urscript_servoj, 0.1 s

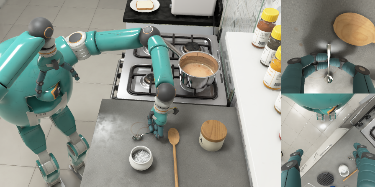R joints 140 39 -52 101 -54 111 -163, 304 16 266, 0 0 -100, 0 100 0, 126, tips 0 -75 146, 12 74 147, -12 74 147. L joints 116 75 -92 87 -67 80 11, 552 275 6, -6 -15 -99, 92 -38 0, 2, tips 0 11 129, 12 -9 130, -12 -8 130. Torso joints 396. Camera 1072 -228 994, -53 44 -72, 64 77 0
servoj([2.4511, 0.6808, -0.9162, 1.7690, -0.9435, 1.9291, -2.8490]) # right
rq_move(0) # right
set_thumb([0.000, -0.075, 0.146]) # right
set_index([0.012, 0.074, 0.147]) # right
set_middle([-0.012, 0.074, 0.147]) # right
servoj([2.0318, 1.3144, -1.6006, 1.5206, -1.1678, 1.3882, 0.1947]) # left
rq_move(250) # left
set_thumb([0.000, 0.011, 0.129]) # left
set_index([0.012, -0.009, 0.130]) # left
set_middle([-0.012, -0.008, 0.130]) # left
set_torso([0.396])

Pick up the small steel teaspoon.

servoj([2.0379, 1.3162, -1.5970, 1.5185, -1.1648, 1.3977, 0.1939]) # left
rq_move(253) # left
set_thumb([0.000, 0.011, 0.128]) # left
set_index([0.012, -0.010, 0.130]) # left
set_middle([-0.012, -0.006, 0.129]) # left
